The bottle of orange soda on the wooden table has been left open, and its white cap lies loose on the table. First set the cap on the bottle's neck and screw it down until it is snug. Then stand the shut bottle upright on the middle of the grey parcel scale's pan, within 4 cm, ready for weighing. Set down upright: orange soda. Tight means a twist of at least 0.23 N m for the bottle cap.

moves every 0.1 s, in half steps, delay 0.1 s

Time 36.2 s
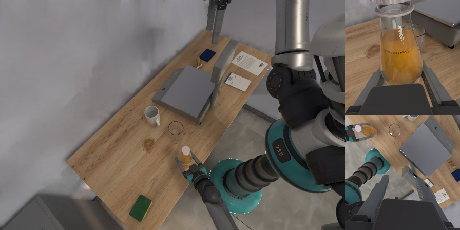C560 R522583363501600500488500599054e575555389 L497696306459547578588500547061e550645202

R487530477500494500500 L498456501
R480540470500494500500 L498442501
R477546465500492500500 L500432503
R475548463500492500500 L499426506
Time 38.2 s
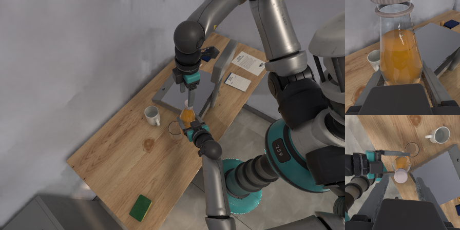C560 R504622334500600500462500593054e551556381 L502662340468547582593500536060e528634224

hold
R500502500500500500493
R503506500
R507514502
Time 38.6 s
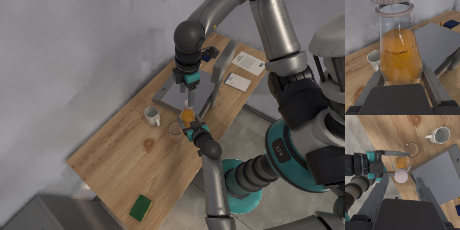C560 R504622334500600500462500593050e551556381 L501662340468547582593500536060e528634224

R511528501
R513538503
R510538502
R504532502
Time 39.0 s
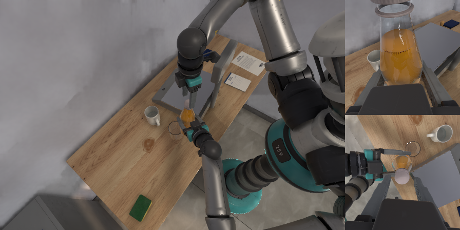C560 R506628334500600500462500593047e551557383 L501662340468547582593500536060e528634224

R500522500
R500512500
R500506500
hold
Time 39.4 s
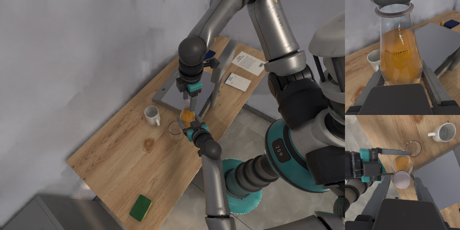C560 R506633335500600500462500593047e550559384 L501662340468547582593500536060e528634224

hold
hold
R500500497500500500496
R499502496
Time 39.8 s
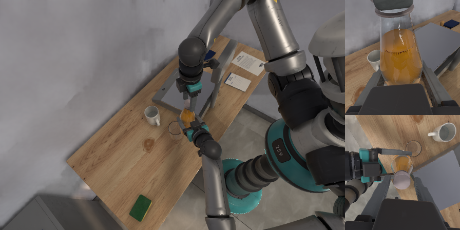C560 R506633335500600500462500593047e550559384 L501662340468547582593500536060e528634224

R497502497500500500496
R499500498500500500496
hold
R501500502500504500496
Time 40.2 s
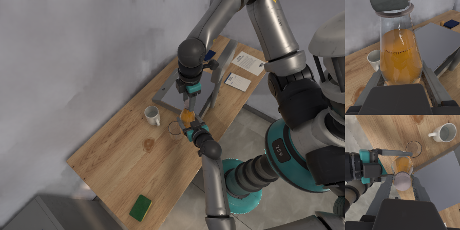C560 R506633334500600500462500593039e549559383 L501662340468547582593500536060e528634224

R500500500500524500500
R500500500500548500496
R500500500500574500500
R500500500500592500496
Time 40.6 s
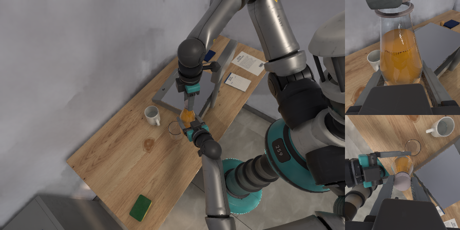C560 R506633334500600500479500598032e550557382 L501662340468547582593500536060e528634224

R500500500501600502500e505488491
R500500500501602502496e500500500
R501500502500602500500e502498499
R500500500500602500500e500500500
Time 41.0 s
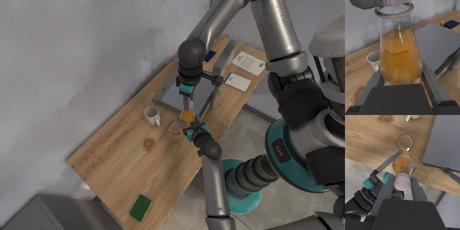C560 R506633334500600500548500588032e551555381 L501662340468547582593500536060e528634224

R500500500501602502505e502498499
R500500500500602500500e502498499
R501500502500602500500e500498500
R500500500500604500500e498500501
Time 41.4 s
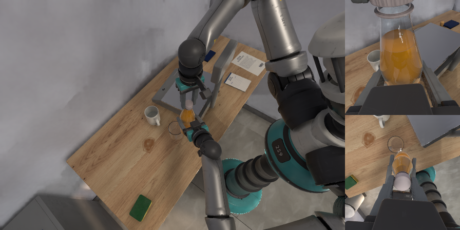C560 R506634334500600500595500532032e551555380 L501662340469547582593500536060e528634224

R500500500500602500500e498502501
R500502500500604500500e497502500
R500500500500604500500e500498497
R500500500500604500500e499500498
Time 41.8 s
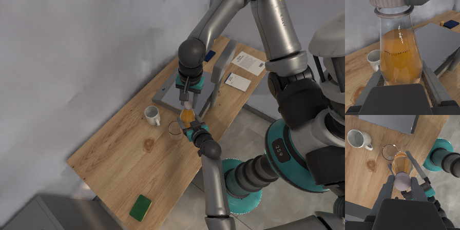C560 R506634334500600499590500457032e551555381 L501662340469548582593500536060e528634224

R500500500500602500500e499498498
R498500501500602500500e499498498
R501500502500602500500e499500498
R501500502502604499500e499498496
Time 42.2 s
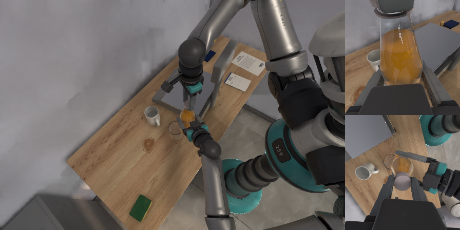C560 R506634334500600499545499411032e551555381 L501662340469548582593500536060e528634224

R500500500502604499500e497500497
R498500501500602500500e497498497
R498500501500602500500e499498498
R501500502502604499500e499498498
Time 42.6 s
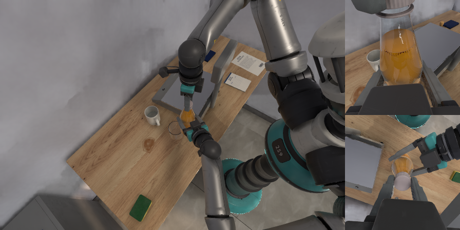C560 R506634334500600499462499407032e551555381 L501662340469548582593499536060e528634224

R501500502502602499500e499496496
R500500500500602500500e499498498
R500500500500602500500e501492492
R500500500500602500500e501496494
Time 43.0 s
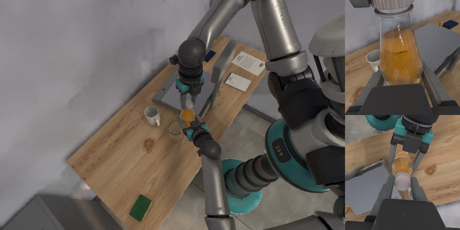C560 R506634334500600499409500458032e551555381 L502662341469547583594500535061e528634224

R500498500500586500500e502496496
R500498500500564500500
R500498500500538500500
L499498498500496500492
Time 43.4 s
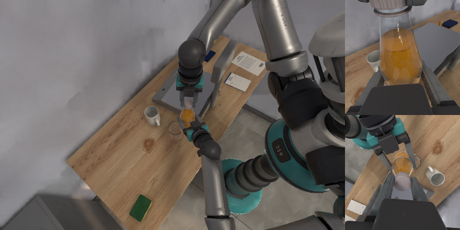C560 R506634334500600500401500517032e551554379 L502662340470547583594501534059e528633223

hold
hold
R500500500500504500500
hold
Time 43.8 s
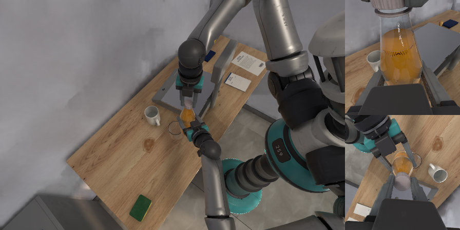C560 R506634334500600500403500522032e551553379 L502662340469547583594501534059e528633223

hold
R500498500500504500492 L500500500502496499521
hold
hold
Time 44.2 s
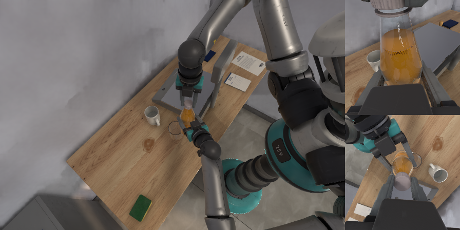C560 R506634334500600500403500523032e551553379 L502662341469547583594500535059e528634223

hold
hold
hold
R500496503 L502500493
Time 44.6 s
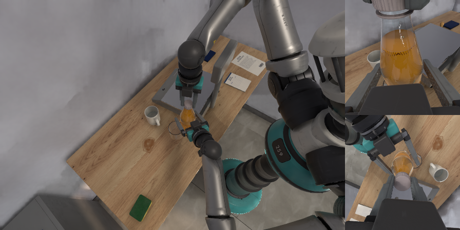C560 R506634334500600500403500524032e551553379 L502662340468547582593500536080e528635224

R499498511500502500500 L506496485
R496498529500508500500 L512490467
R492496548500512500500 L520482448
R488496567500516500500e523526538 L523478437
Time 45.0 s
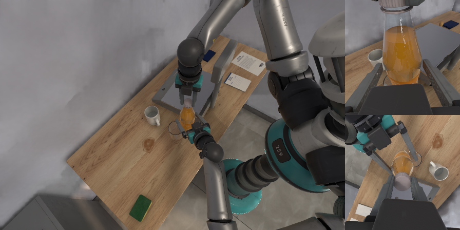C560 R505635337501600500404501527032e552554380 L503661337468547582593500536080e529634220

R485496582501518502500e527532543 L525476436
R485496595501522502500 L522482448
R488496600501524502500 L515488465
R494496600502524499500 L508494481
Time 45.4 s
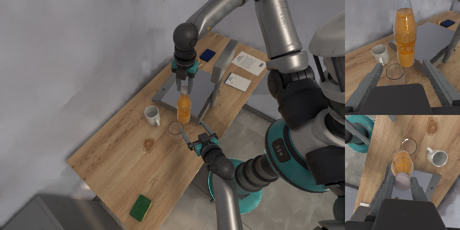C560 R502635351500600499407500537032e558560389 L507657325468547582593500536080e534630207

R500496601502524499500
R506496599502524499500
R514498597503524500500
R526498595503524500500
